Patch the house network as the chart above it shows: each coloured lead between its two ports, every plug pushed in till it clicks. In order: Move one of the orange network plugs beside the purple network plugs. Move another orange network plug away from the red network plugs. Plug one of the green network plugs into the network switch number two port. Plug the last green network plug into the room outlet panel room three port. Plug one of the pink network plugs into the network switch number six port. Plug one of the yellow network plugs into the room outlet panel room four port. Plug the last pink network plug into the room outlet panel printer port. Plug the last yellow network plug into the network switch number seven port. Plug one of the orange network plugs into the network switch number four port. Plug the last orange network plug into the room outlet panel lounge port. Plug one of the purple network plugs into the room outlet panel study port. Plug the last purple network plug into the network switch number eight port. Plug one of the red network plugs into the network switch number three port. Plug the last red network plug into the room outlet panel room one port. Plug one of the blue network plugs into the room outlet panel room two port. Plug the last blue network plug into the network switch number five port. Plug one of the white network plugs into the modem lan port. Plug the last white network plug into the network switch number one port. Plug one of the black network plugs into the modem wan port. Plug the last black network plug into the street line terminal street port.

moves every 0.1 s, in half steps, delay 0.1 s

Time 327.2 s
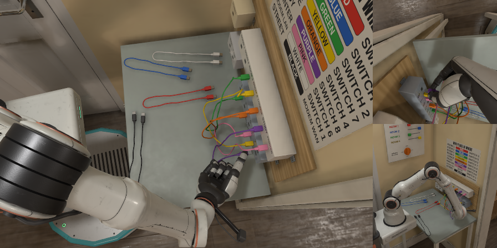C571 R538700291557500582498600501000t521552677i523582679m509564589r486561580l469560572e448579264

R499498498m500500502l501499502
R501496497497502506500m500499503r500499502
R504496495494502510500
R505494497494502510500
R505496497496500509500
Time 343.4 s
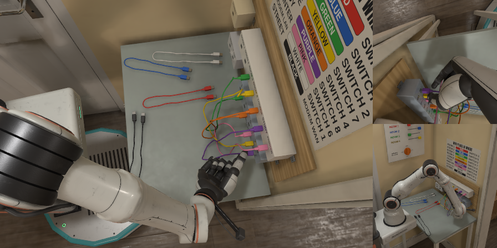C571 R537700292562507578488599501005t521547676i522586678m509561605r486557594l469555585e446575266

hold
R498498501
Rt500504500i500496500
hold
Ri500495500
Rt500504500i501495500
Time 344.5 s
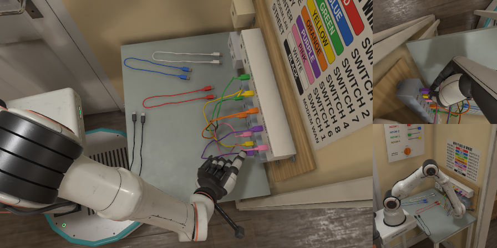C571 R537701292562507578488599501000t521554677i523578679m508561605r486557594l469555585e446575266

Rt502520493i504479492m501500495r500500496l501501496
Rt502523492i504476491r500500496
Rt502522492m500500495r500500496l501501496
Rt502520493i504479492m500500495r500500496
Rt502516495i503484494r500500496l501501497
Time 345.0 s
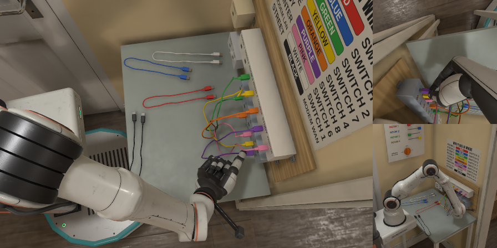C571 R537701292562507578488599501000t521555676i523575678m509561599r486557588l470556579e446575266

Rt501511497i502489496m500500496r500501496l500501497
Rt500506498i500494498m500501497l500501497
R501496497t500507498m500501499r499502498l500500499
R501494493i501493498
R502492492m500500501r499501501l500500501
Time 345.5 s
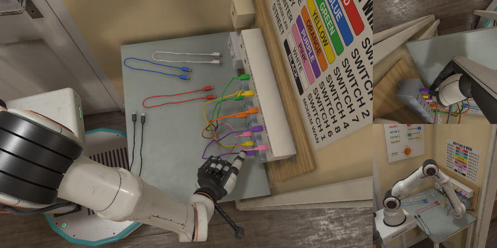C571 R537700292562507578488599501000t521554677i524576679m509562594r486558584l470558576e446575266

R507494496m500500502
R509496500r500500502l501500502
R511498503m500500502l501499502
R511498503m500500502r500500502
Rm500500502
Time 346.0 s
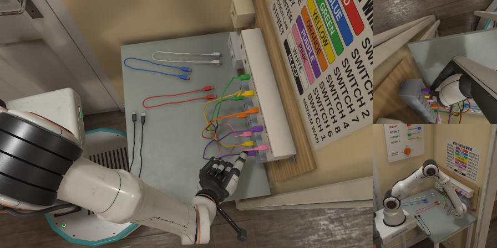C571 R538700291561507579487599501000t519555676i523576679m509562597r486559586l470557578e446576266

Rm500500502r500500501l501500501
hold
Rr500500501
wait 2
R504498498
R501498497
R504498498
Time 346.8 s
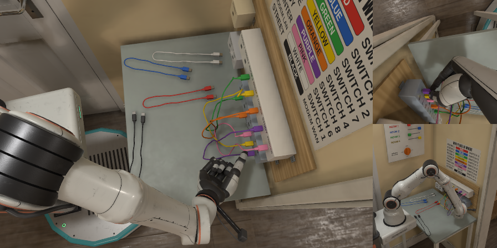C571 R538700291562507578488599501000t519555676i523576679m509562599r486558588l470557579e447576266

R508498502
R511498503
R515496503
R518494504
R519494506
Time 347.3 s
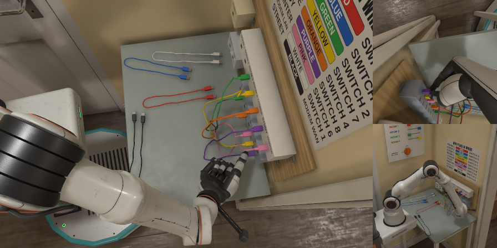C571 R539700290561507579488599501000t518556676i523577679m509562599r486558588l470557579e447577266

hold
hold
hold
R501498502
R494498501
R494500501t503503499i500496498m500500502r500499501l500499502
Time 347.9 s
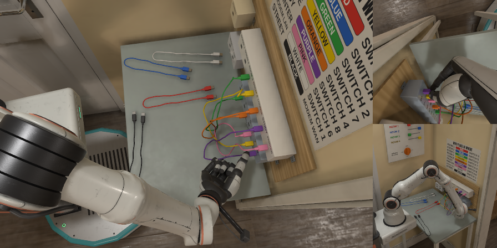C571 R539700290562507578488599501000t519555676i523576679m509562599r486558588l470557579e447577266

Rt502497500i499504499m500500505r500500503
Rt502493500i499509499m500500506r500498504l500500502
R496498502t502493500i499510500m500500503r500500503l500500503
Rt501494500m500500502r500500503
Rt500498500r500500502
